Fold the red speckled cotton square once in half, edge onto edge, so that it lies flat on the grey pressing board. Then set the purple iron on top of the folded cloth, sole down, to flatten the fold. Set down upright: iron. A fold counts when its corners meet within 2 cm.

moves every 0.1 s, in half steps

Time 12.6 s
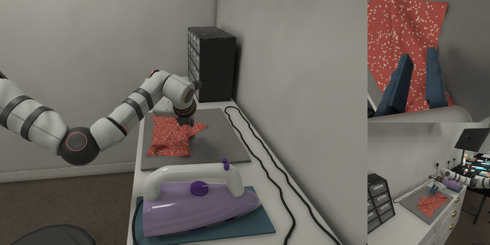C529 R504598425517579559597498474027e438575359

R548506536502556504500
R548506536500552504500
R539504531499536503500
R526502521498522501500
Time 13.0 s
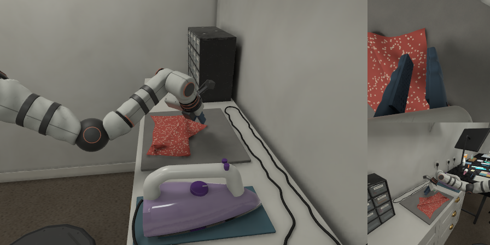C529 R514599433533580550581502442027e437578378

R513500510499510498500
hold
hold
hold
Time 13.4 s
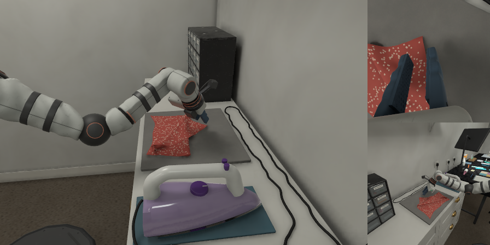C529 R516600434536580548578502438027e437577381

hold
R496500500
hold
hold
hold
